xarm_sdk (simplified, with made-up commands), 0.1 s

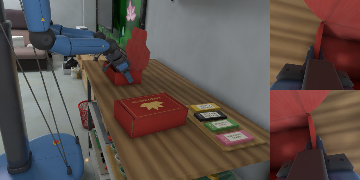R 503 -111 29, 54 1 -84, 4 -100 1, 14. L 491 119 24, 52 3 -85, 5 -100 0, 14. Base. Camera 130 -1119 431, 34 85 -39, 94 -35 7
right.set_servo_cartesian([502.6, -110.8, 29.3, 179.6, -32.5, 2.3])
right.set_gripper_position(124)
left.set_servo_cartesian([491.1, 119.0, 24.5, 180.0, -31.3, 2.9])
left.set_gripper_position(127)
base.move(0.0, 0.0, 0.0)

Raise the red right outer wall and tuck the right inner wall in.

right.set_servo_cartesian([506.6, -109.8, 10.7, 179.5, -32.1, 2.6])
right.set_gripper_position(75)
left.set_servo_cartesian([492.3, 120.3, 15.8, 180.0, -32.4, 2.7])
left.set_gripper_position(94)
base.move(0.2, 0.0, 0.0)
